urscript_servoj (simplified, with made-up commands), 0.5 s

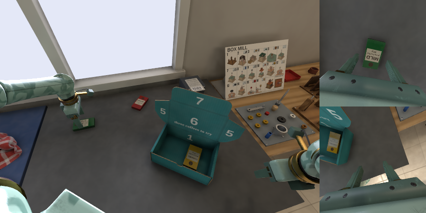R joints 62 52 -74 120 86 -94 65, 431 -192 151, 24 12 -96, 50 -87 1, 57. L joints 57 72 -80 68 108 -72 -34, 404 578 50, 0 1 -100, -76 -65 0, 78. Torso joints 371. Base. Head 25 46. Camera 128 34 629, 63 29 -72, 42 -91 0
right: servoj([1.0770, 0.9026, -1.2839, 2.1002, 1.4967, -1.6429, 1.1298])
right: rq_move(122)
left: servoj([0.9961, 1.2543, -1.3932, 1.1947, 1.8931, -1.2577, -0.5851])
left: rq_move(73)
set_torso([0.371])
set_base([0.000, 0.000, 0.0000])
set_head([0.4291, 0.8012])

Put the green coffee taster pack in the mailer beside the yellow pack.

right: servoj([1.0750, 0.9025, -1.2843, 2.0989, 1.4943, -1.6409, 1.1284])
left: servoj([0.9762, 1.2000, -1.4411, 1.1160, 1.8940, -1.1746, -0.6429])
left: rq_move(82)
set_base([0.000, 0.000, -0.0002])
